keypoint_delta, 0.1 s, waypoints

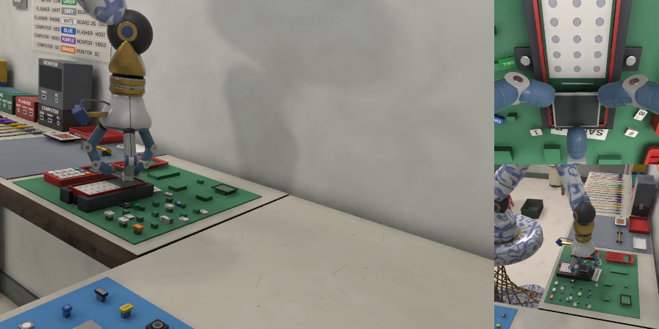R -198 231 714, 1 100 -1, -43 1 90, 40, tips 0 -28 132, 23 14 133, -25 14 132. Base. Camera 1122, 3 24 97, 99 -13 0

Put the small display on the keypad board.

R502505499488500516500498489t500505498i495497498m505497498 B500500500
